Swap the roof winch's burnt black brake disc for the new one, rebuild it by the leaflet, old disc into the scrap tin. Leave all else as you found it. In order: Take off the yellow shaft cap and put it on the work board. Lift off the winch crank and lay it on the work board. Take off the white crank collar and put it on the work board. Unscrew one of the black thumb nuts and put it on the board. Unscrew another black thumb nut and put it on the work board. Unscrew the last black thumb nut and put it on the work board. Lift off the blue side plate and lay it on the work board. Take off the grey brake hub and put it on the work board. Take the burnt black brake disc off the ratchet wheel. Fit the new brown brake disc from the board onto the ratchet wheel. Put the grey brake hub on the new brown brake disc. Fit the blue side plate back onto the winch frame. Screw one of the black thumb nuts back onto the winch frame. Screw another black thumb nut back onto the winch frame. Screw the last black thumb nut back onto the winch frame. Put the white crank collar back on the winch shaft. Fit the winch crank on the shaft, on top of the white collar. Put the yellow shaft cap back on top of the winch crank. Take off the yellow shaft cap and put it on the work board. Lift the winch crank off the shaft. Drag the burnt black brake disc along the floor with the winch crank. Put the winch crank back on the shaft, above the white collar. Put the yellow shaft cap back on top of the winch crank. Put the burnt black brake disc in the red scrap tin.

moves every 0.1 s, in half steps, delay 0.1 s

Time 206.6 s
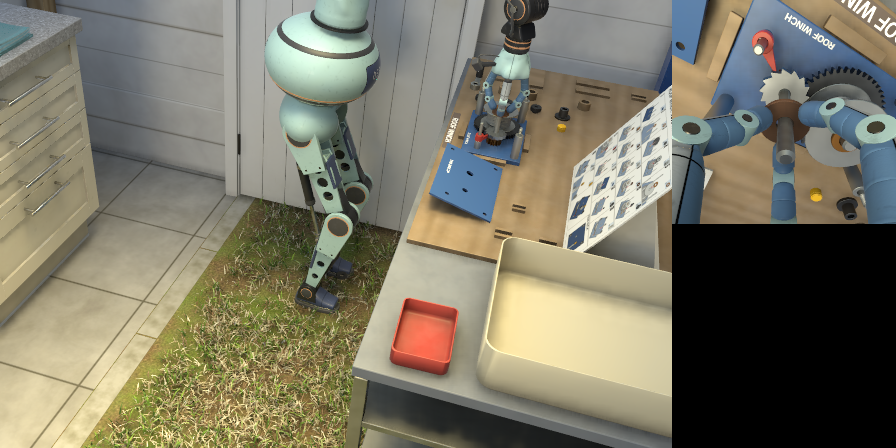C537 R615701645500600500528500596026t500481645i520510646m481511646e569587699

R500548500
R502534501
R502516501
R500504500
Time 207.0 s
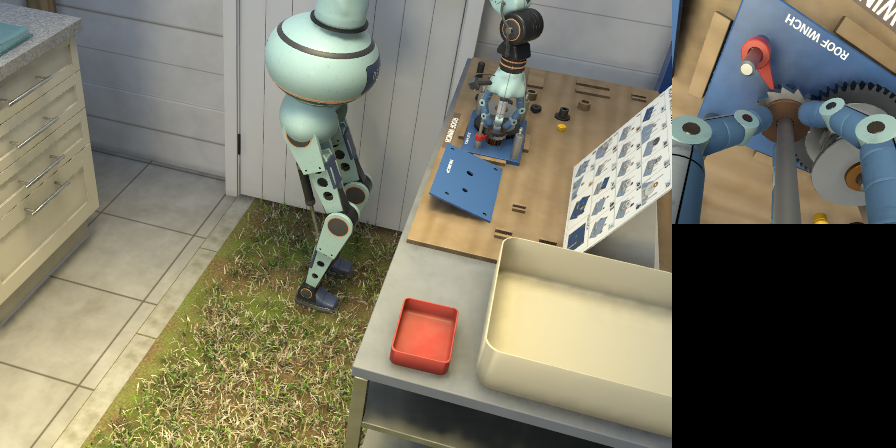C537 R615712645500600500528500596026t500481645i520509646m481511646e572593695

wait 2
Rt500509496i485494493m513493493
Rt500501499i493498497m505497497
Rt500492501i503504500m496503500
Rt500489501i506506500m493505500
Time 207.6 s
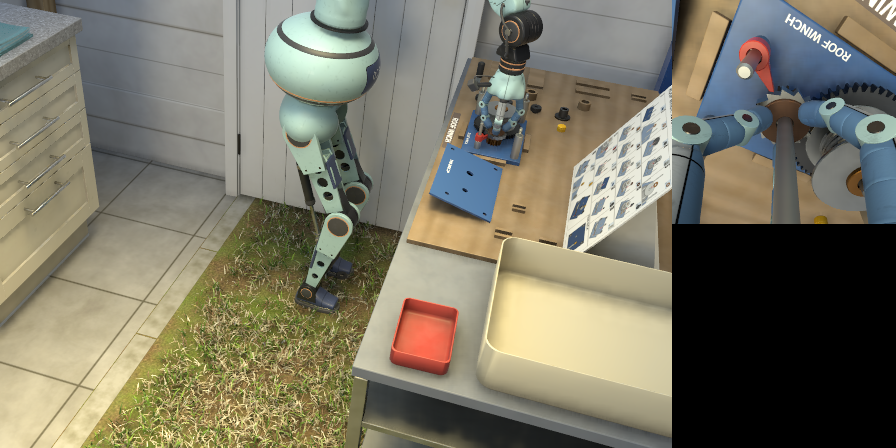C537 R615712645500600500528500596026t500481645i520509646m481511646e572593695

Rt500488501i508507501m492506501
Rt500494501i505504501m495503501
Ri502501500
hold
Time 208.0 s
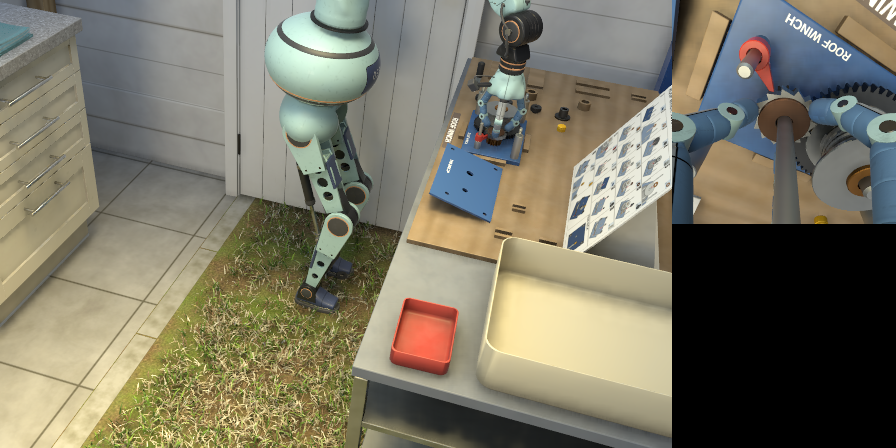C537 R615712645500600500528500596043t500470646i525515646m475515646e572593695

Rt500501500
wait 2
R500478500
R500456500
R500442500
R500440500
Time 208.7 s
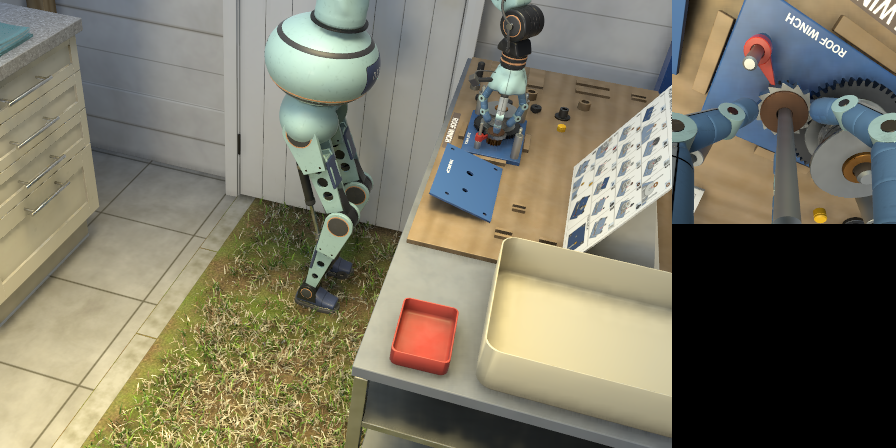C537 R616709645500600500528500596045t500470647i526515646m474515647e571590697

R501436498
R500436500502498501500
R502436501
R509440507
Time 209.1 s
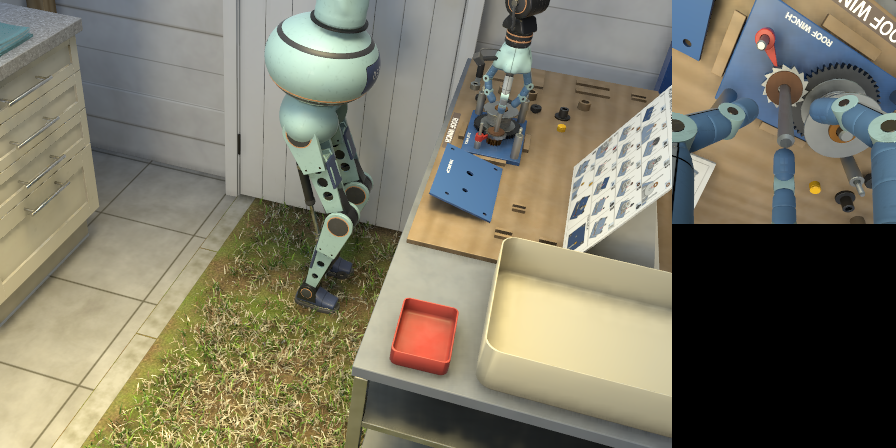C537 R616695645500600500528500596045t500470647i526515646m474515647e567584701

R538460529500492500500
R567484554500482500500
R584506568500478500500
R587522570500478500500
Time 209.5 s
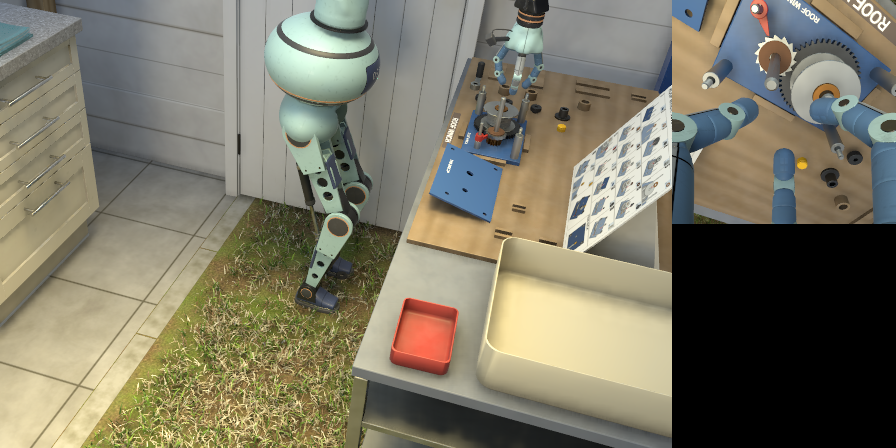C537 R623685651500600500521500598045t500470647i526515646m474515647e569582706

R586530569500478500500
R586530569500478500500
R584532568501478498500
R583534569501478498500
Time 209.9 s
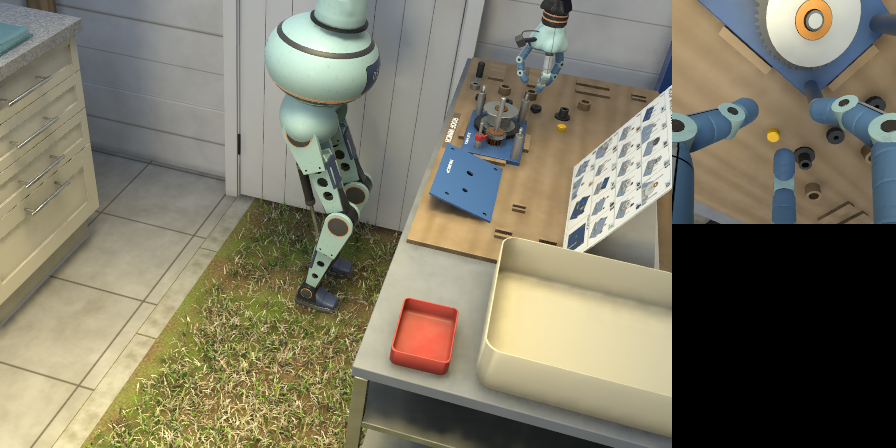C537 R640690665499600500507500600045t500470647i526515646m474515647e579587711

R581538568501478498500
R581542565501478498500
R576546562501480498500
R568546556500482500500
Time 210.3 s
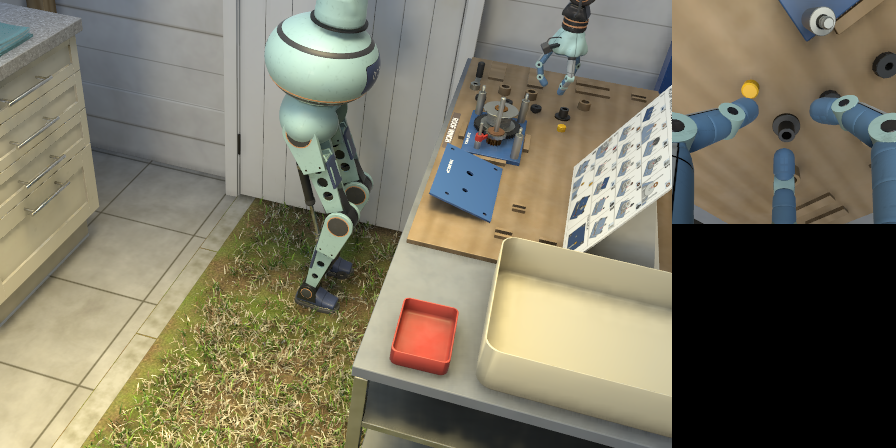C537 R660698682499600500488500599045t500470647i526515646m474515647e590597715

R552540540498486499500
R533532526500490497500
R513516513
R502506504501498498500
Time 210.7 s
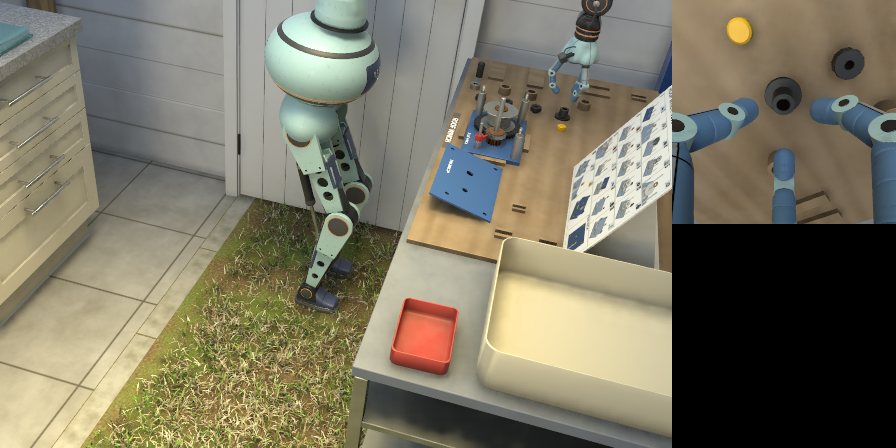C537 R672707691499600500477500597045t500470647i526515646m474515647e598607719

R500500500
hold
R500502500
R500518500
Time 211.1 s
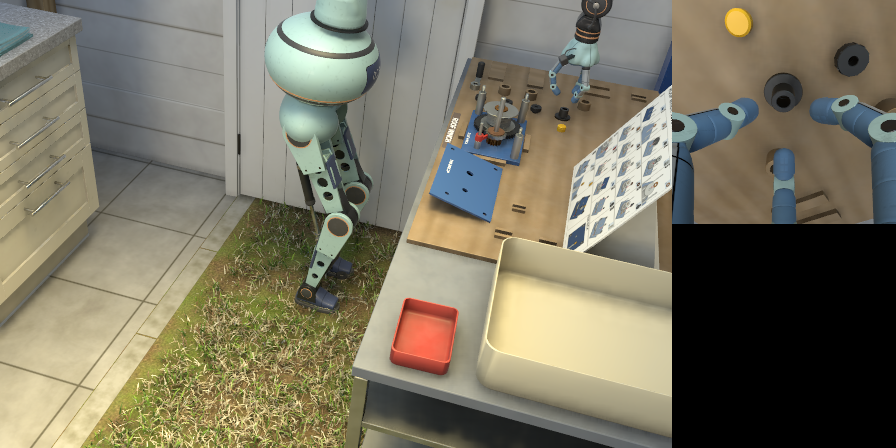C537 R672708692500600500476500597045t500470647i526515646m474515647e599607719

R500536500
R501546498
R500550497
R498540499
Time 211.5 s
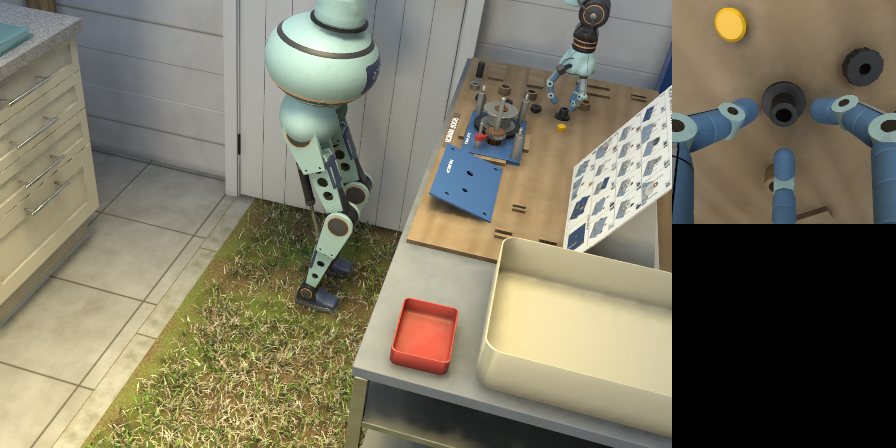C537 R672716691500600500476500597045t500470647i526515646m474515647e600611718

R499526502
R500512500
hold
hold
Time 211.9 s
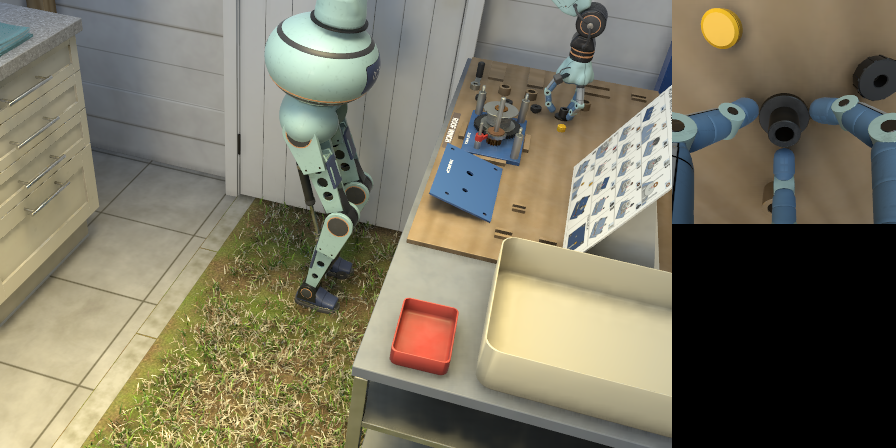C537 R672721691500600500476500597045t500470647i526515646m474515647e602614718

hold
Rt500506500i496498500m504497500
hold
Rt500506500m505497500
Rt500506500i496498500m505498500
Rt500506500i497498500m505498500
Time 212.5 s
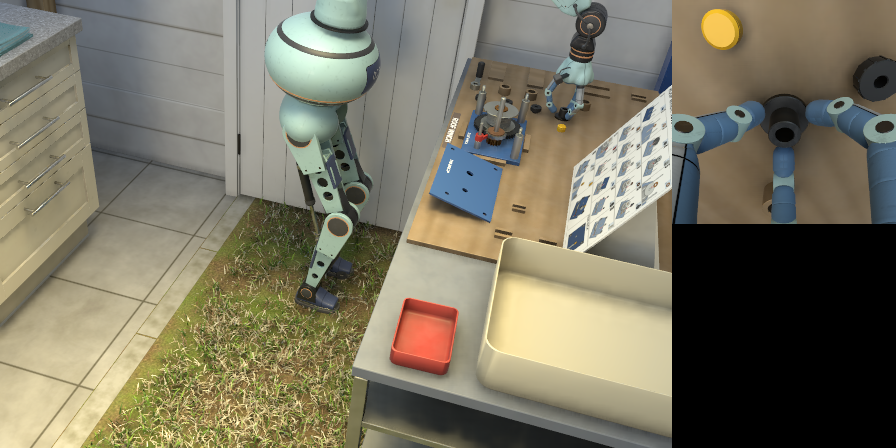C537 R672721691500600500476500597035t500476647i523513646m477513647e602614718

Rt500506500i496498501m505497500
Rt500506500i496498501m505497500
Rt500506500i496497500m505497500
Rt500500499i495497500m505497500
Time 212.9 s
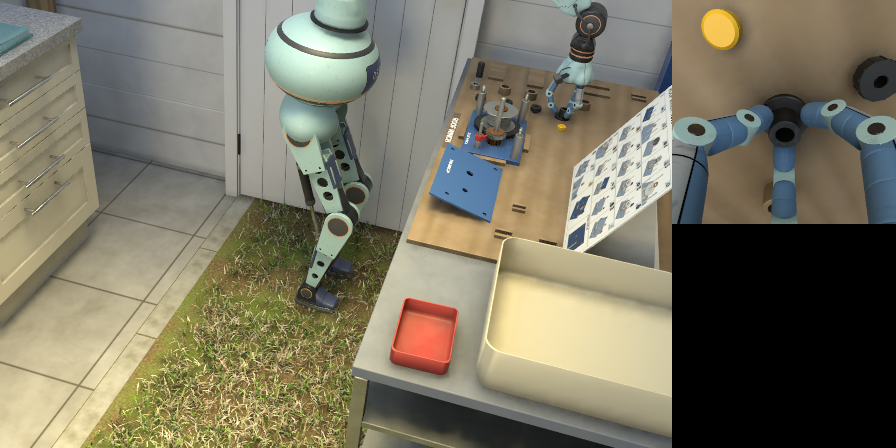C537 R672721691500600500476500597024t500483647i519511647m483510647e602614718

Rt500499499i495497499m500499499
Rt500506498i495497498m505496497
Rt500513495i489494493m512493493
Rt500514494i487493492m516492492
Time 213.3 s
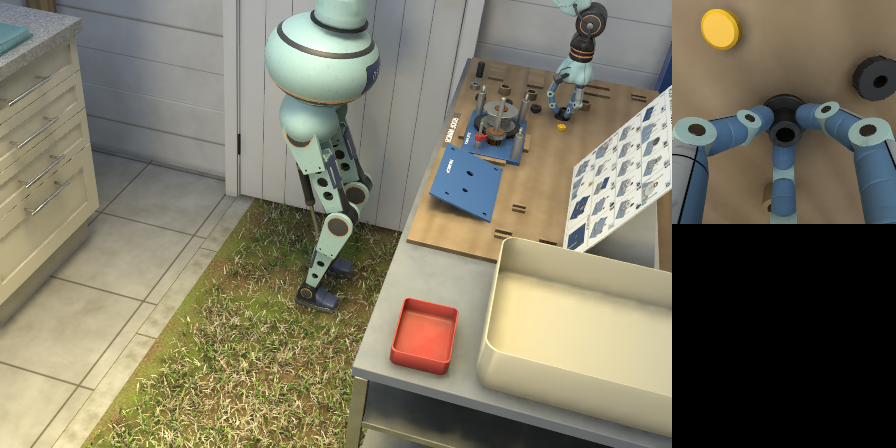C537 R672721691500600500476500597020t500483647i516509647m484509647e602614718

hold
Rt500511495m515491492
hold
hold
R500478500
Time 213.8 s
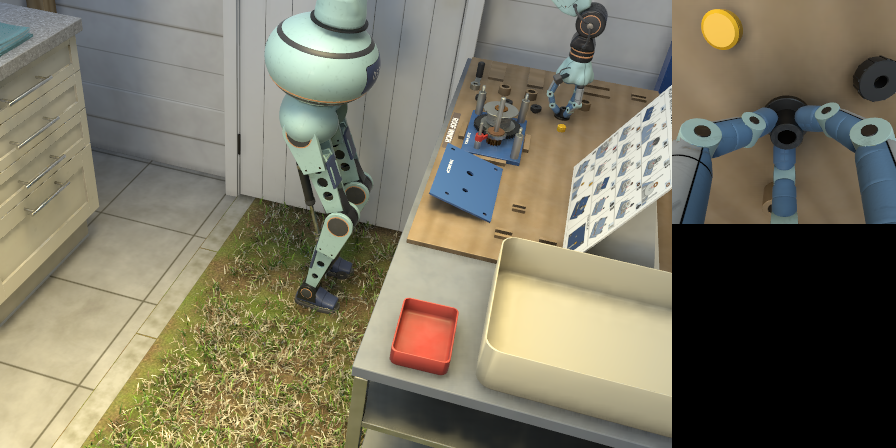C537 R672721691500600500476500597017t500486646i515509646m484509647e602614718

R500452500500506500500
R494426495500530500500
R483414487500556500500i487492493m516490491
R462416468500578500500t500513494i485491492m518489490
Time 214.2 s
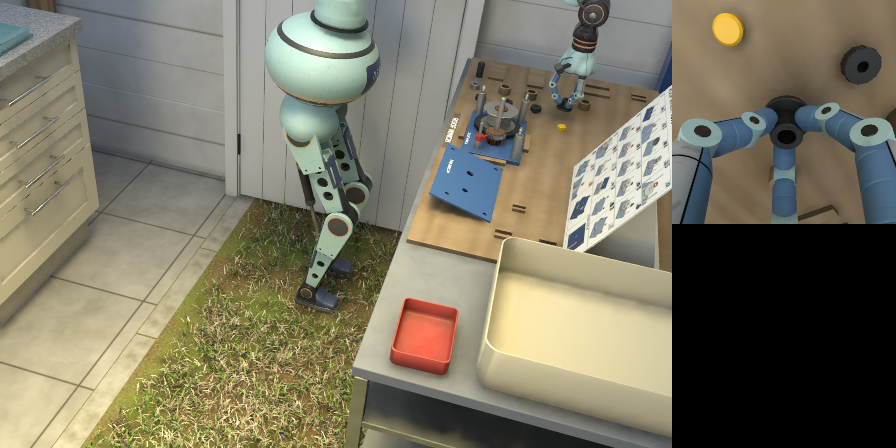C537 R672714691500600500481500598017t500486646i515509646m484509647e599609718

R438430449499594502500t500515493i484490491m520488488
R425440440499600502500t500515492i483490490m521487487
R421446436502598501500
R419448435502600501500
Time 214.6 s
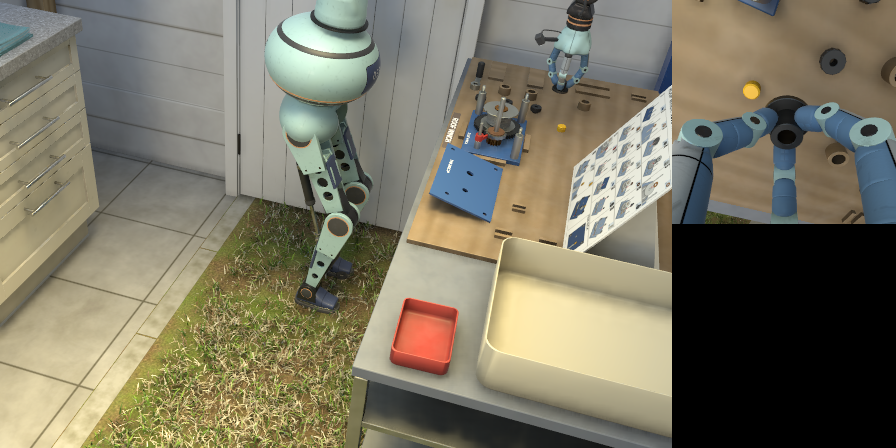C537 R660696681500600500549500587017t500486646i515509646m485509647e589595716

R417450433499600502500
R419452435499598502500
R417452433499600502500
R416452432502600501500
